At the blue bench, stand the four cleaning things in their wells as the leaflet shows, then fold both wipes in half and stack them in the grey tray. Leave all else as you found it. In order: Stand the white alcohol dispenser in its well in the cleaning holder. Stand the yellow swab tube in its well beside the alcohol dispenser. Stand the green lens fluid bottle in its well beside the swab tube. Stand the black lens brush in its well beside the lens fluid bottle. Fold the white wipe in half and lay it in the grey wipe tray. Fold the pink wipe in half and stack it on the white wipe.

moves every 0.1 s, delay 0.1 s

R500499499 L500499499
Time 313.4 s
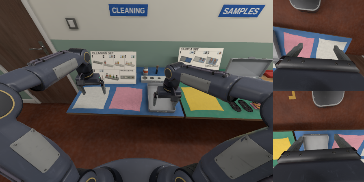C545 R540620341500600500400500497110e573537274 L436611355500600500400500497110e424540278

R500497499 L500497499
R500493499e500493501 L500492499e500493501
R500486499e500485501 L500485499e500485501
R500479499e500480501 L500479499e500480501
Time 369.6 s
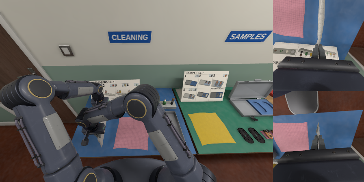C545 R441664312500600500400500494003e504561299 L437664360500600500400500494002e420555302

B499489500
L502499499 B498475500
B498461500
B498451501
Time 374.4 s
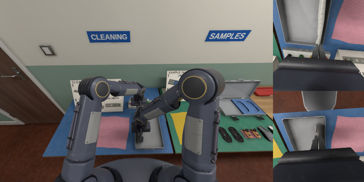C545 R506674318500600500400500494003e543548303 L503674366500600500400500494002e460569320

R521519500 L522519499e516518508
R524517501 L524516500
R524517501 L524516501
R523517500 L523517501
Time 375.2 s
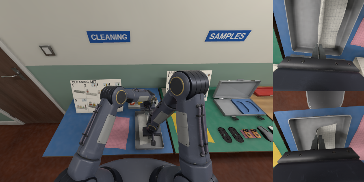C545 R524691319500600500400500494003e540556312 L521691368500600500400500494002e475585325

R515517500 L515516500
R512514500 L512513500
R507507500 L507507500
L502502499
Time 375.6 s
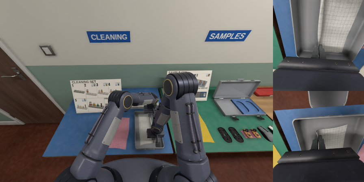C545 R531698320500600500400500494003e537561317 L528698368500600500400500494002e481593325

hold
R499500499
hold
hold
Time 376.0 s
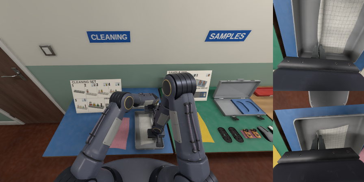C545 R532699320500600500400500494003e536562317 L529699368500600500400500494002e482594325

R500499499500500500540 L499500499500500500540
R500499499500500500540 L499500499500500500540
R500500499500500500540 L499500499500500500540
R499500499500500500540 L499500499500500500540
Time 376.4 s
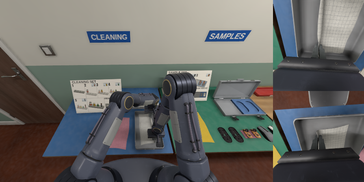C545 R532699320500600500400500494007e537562317 L529699368500600500400500494002e482594325

R499499499500500500535 L499499499500500500540
L500499499500500500534
L500499499
hold
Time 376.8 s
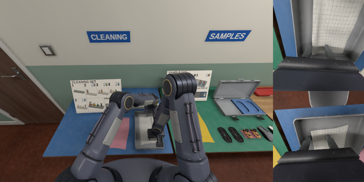C545 R532699320500600500400500494056e537562317 L529699368499600500400499494050e482594325

R499498499 L499496500
R498488499 L497486499
R493478498500500500504 L492476498500500500504
R478477496 L476476497500501500500
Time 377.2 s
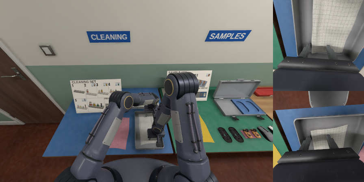C545 R531696320500600500400500494056e539560316 L528696368499600500400499494055e481592324

R463481496500501500500 L459482496500502500500
R454489496500502500500e482497494 L449490495500502500500
R451497495500502500500e474504498 L447496495500502500500
R450500495500502500500e470507499 L447499494500503500500
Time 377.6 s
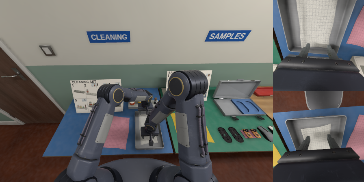C545 R517689319500600500400500496060e538555311 L513689367500600501400500496059e469580324

R450499495500502500500 L447499494
R450499495500502500500 L447499494499502500500
R450500495500502500500 L447500494499502500500e461492498
R450500495500502501500 L447499495500502500500e462493496
